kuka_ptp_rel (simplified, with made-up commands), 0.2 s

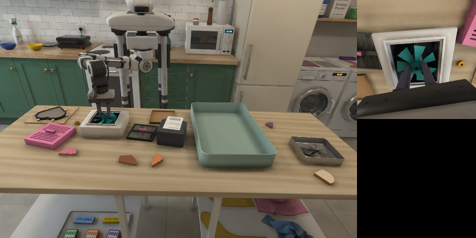R joints 67 100 -82 91 -80 98 -156, 746 -197 79, 0 -1 -100, 0 -100 1, 28. Torso joints 554. Base. Camera 1665 -6 567, -85 16 -50, 16 99 3

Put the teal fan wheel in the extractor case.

PTP_REL {A1 0.09, A2 -1.10, A3 -1.09, A4 0.57, A5 -1.04, A6 -1.07, A7 0.17}
GRIP(0.0)
